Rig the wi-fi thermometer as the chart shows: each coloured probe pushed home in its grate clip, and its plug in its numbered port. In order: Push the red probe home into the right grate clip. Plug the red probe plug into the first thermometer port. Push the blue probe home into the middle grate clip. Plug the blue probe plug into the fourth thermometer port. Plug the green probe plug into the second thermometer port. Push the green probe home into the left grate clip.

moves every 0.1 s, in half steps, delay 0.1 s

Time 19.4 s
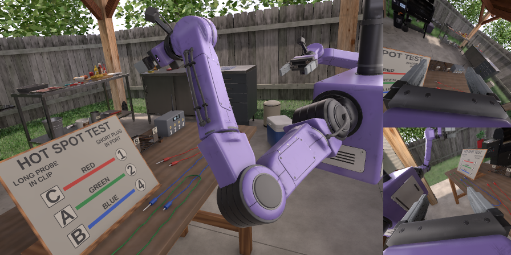C519 R600543517432521430430509571094e714554529 L473513438445521581572463559094e520567345

hold
B500500502
B502500509
B503500518
B505500528
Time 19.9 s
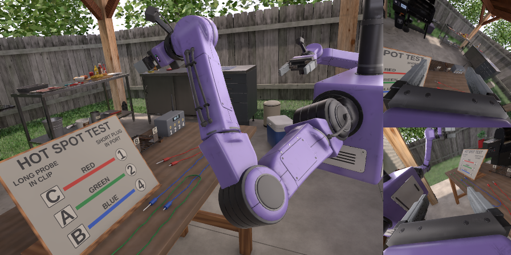C519 R599543517432521430430509571094e713554530 L473513437444521580571463559094e521567344

L496502498 B506500536
B508500545
R498500499 L499500497 B509500553
B510501560
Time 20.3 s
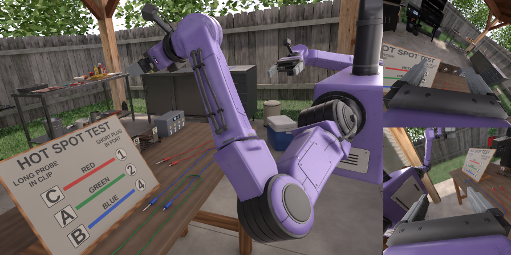C519 R588543515440521423423509563094e700554540 L471513423436521574565463566094e528567335

R496500498 L499500497 B511501565
B512501570
B513501575
L501500498 B514501580
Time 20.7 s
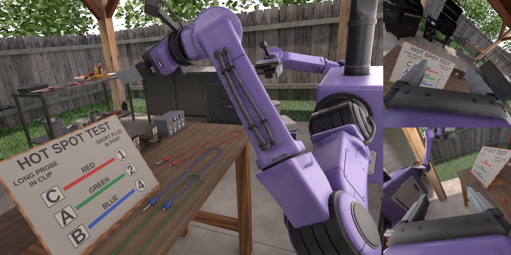C519 R565543507458521412411509545094e673554554 L471513392422521559549463579094e543567321

B514501582
L501500498 B515501584
B515501584
B515501584
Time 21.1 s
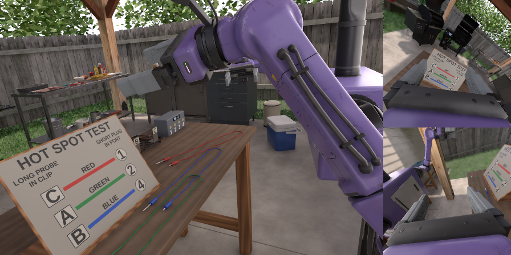C519 R541543493480521404403509522094e636554565 L478513358410521538529463588094e565567307

B514501583
B514501581
B513501577
B512501572
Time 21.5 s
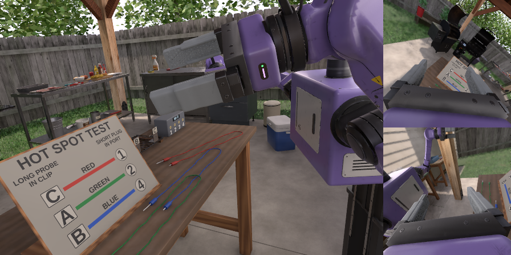C519 R524544477501521402400509501094e597554566 L491513331404521518509463592094e590567299

B511501567
B511501561
B510501555
L499500502 B508501547
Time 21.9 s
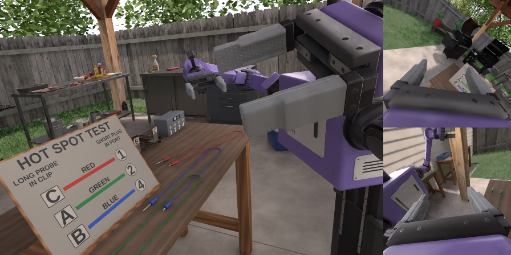C519 R511543456522522405403509479094e565554560 L511513307402521497489463592094e612567297

R501500503 B507501539
L499498502 B505501530
L499498502 B504500521
B502500512
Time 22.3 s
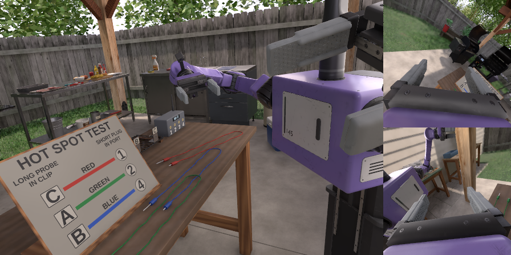C519 R506544445532522408405510469094e547554553 L522513296403521486479463590094e625567298

L498500504
hold
hold
hold
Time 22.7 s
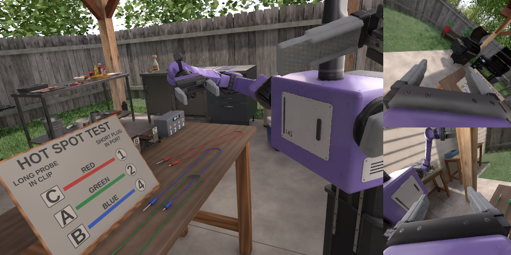C519 R506544443534522408406509468094e544554552 L523513296403521485478463590094e628567298

hold
R490512515504506500500
R479526534507514499500
R464546558514524498500
R455560576517532497462
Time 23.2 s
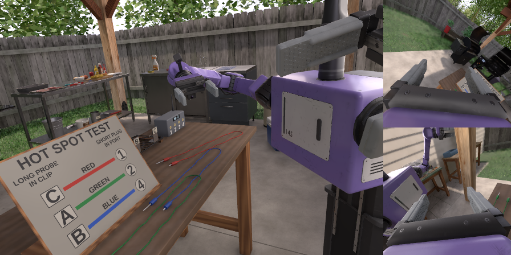C519 R505544445532523408405510469094e545556553 L523513295403521485478463590094e627567298

R447570590521538497500
R440576598524540496500
R438580601526542497500
R438580603526544497500
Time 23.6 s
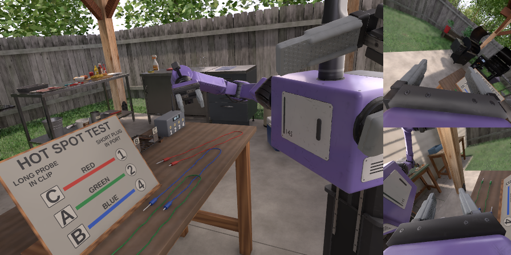C519 R496556459513532406401513491056e555567554 L523513296403521485478463590094e627567298

R438582603526544497500
R437580605526544497500
R439582606527542495500
R438580607527542495500e539504502
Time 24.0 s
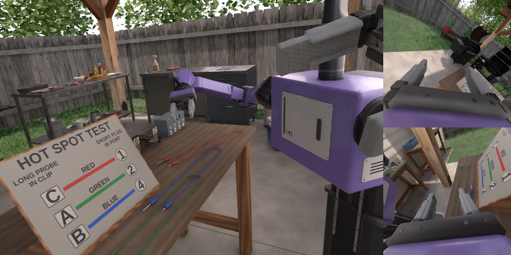C519 R486569476491545411403514517056e564574554 L523513296403521485478463590094e627567298

R439580608526542497500
R439580608526544497500
R439580608526544497500
R439580608526544497500
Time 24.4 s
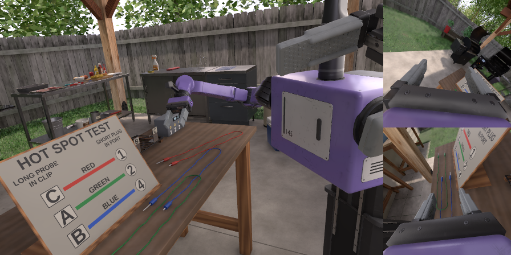C519 R476582493472557423410512542056e570575554 L523513296403521485478463590094e627567298

R442582607526542497500
R445588602524542496500
R456596583521538497500
R470600561519534498500
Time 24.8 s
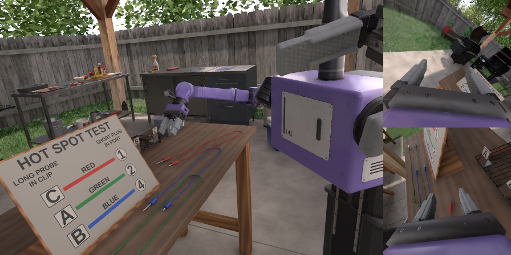C519 R466596511456567440423507563056e572574554 L523513296403521485478463590094e627567298

R482586536516526499500
R492566516512518499500
R497540505
hold
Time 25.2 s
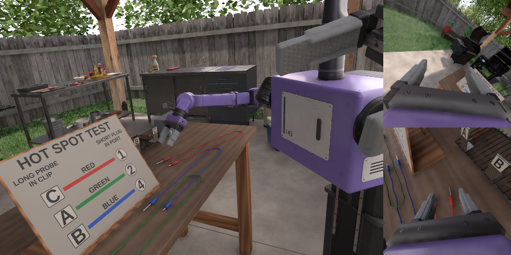C519 R462609519449572453434502575056e573575554 L523513296403521485478463590094e627567298

hold
R500502500
hold
hold
R500518500500500500478
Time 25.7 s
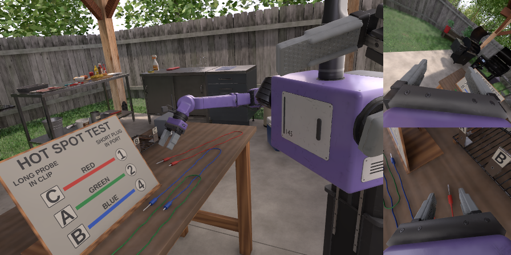C519 R462613519448573456436500577056e574576554 L523513296403521485478463590094e627567298

R499536502
R498552504
R498556504
R498554504
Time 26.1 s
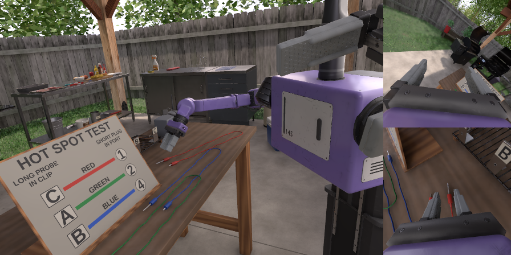C519 R462617519448573456436500577034e574576554 L523513296403521485478463590094e627567298

R499546502
R499540502
R500532500
R500522500
